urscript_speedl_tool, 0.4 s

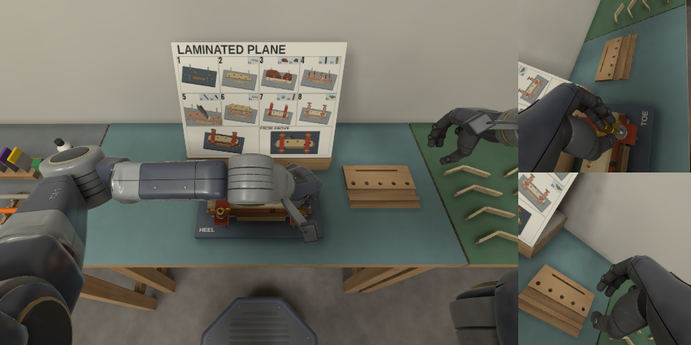R 381 423 326, 0 100 0, 0 0 100, 29, tips 14 25 124, 24 69 125, 6 69 125, -10 41 66, -21 40 59. L 87 517 243, 0 100 0, -79 0 -61, 8, tips 14 -33 124, 25 -58 126, 5 -55 125, -10 -43 56, -22 -42 51. Base. Head 0 57. Camera 666, 0 84 54, 100 0 0

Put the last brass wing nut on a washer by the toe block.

speedl(in_tool([-0.001, 0.000, 0.000, 0.00, 0.00, 0.00]), a=5) # right
rq_move(176) # right
set_thumb([0.000, 0.000, 0.000]) # right
set_index([0.000, 0.000, 0.000]) # right
set_middle([0.000, 0.000, 0.000]) # right
set_ring([0.000, 0.000, 0.000]) # right
set_little([0.000, 0.000, 0.000]) # right
speedl(in_tool([0.005, -0.001, 0.018, 0.00, 0.00, 0.00]), a=5) # left
rq_move(255) # left
set_thumb([0.000, 0.000, 0.000]) # left
set_index([0.000, 0.003, 0.000]) # left
set_middle([0.000, 0.000, 0.000]) # left
set_ring([0.000, 0.000, 0.000]) # left
set_little([0.000, 0.000, 0.000]) # left
set_base([0.000, 0.000, 0.000])
set_head([0.00, 0.00])
